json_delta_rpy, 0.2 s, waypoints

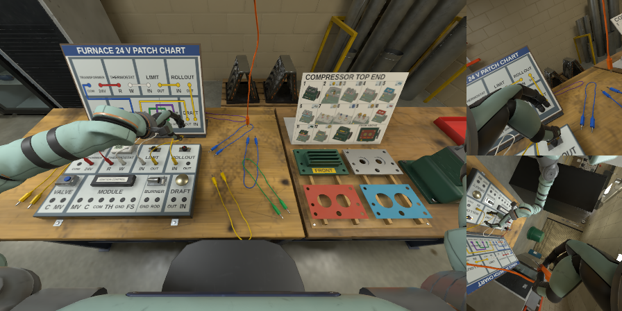R 507 -63 588, 72 50 -47, -57 82 0, 3, tips 15 27 91, 15 48 91, 5 38 52. L 479 173 207, 18 -35 -92, -98 -6 -17, 37, tips 13 -15 104, 20 -64 105, 5 -64 105. Base. Head 0 49. Camera 119 0 572, 58 0 -81, 0 -100 0

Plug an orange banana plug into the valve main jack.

{"right": {"position": {"x": -0.1, "y": -0.2, "z": 0.1}, "grip": 0.00, "thumb": {"thumb_x": 0.3, "thumb_y": 6.9, "thumb_z": -3.0}, "index": {"index_x": 0.4, "index_y": -5.6, "index_z": -2.5}, "middle": {"middle_x": 0.0, "middle_y": 0.0, "middle_z": -0.1}}, "left": {"position": {"x": -0.1, "y": 0.0, "z": 0.0}, "thumb": {"thumb_x": 0.2, "thumb_y": 0.1, "thumb_z": 0.0}, "index": {"index_x": 0.0, "index_y": 0.6, "index_z": 0.0}, "middle": {"middle_x": 0.0, "middle_y": 0.1, "middle_z": 0.0}}, "head": {"pan": 0.1, "tilt": -0.1}}
